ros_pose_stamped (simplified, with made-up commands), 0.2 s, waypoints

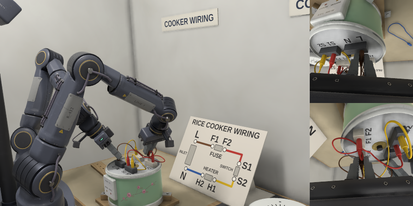R 471 -66 209, -10 60 -79, -99 -17 0, 10. L 370 -1 191, 57 -10 -81, 17 98 -1, 10. Base. Camera 17 -1198 606, 40 90 -17, 91 -41 -7
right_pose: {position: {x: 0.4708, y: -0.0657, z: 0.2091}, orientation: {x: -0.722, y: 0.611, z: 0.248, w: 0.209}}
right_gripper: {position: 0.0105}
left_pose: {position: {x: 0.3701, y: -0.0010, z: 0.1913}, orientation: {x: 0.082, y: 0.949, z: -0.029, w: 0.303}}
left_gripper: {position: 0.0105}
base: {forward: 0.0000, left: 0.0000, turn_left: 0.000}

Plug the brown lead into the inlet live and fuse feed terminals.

right_pose: {position: {x: 0.4705, y: -0.0662, z: 0.2085}, orientation: {x: -0.725, y: 0.611, z: 0.246, w: 0.202}}
right_gripper: {position: 0.0005}
left_pose: {position: {x: 0.3694, y: -0.0003, z: 0.1907}, orientation: {x: 0.082, y: 0.950, z: -0.028, w: 0.301}}
left_gripper: {position: 0.0001}
base: {forward: -0.0001, left: -0.0001, turn_left: 0.000}
